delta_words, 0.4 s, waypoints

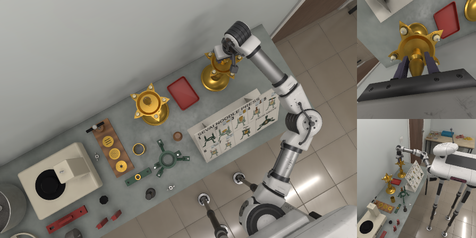R 185 987 349, 0 100 1, -95 1 -30, 41. Base. Camera 2056, 0 99 10, 100 0 0

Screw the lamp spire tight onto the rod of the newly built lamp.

R left 1 tipaway 0 close 16 B500499500
